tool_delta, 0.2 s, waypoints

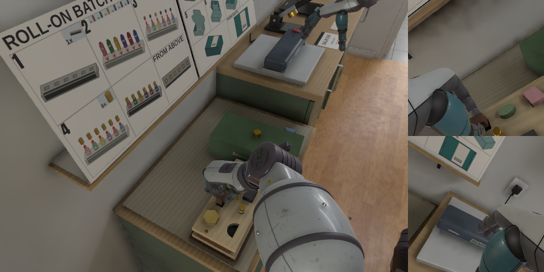R 427 499 989, -3 100 2, -78 -4 63, 119, tips 21 -14 152, 30 130 154, 6 130 155. L 34 675 447, -4 100 2, 88 4 -48, 4, tips 21 -41 153, 24 -76 155, 9 -56 79. Camera 783, -1 70 71, 100 2 0

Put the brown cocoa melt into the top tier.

R500500500t500500500i500500500m500500500 L501502504500499496496t501491498i501507498m500500500
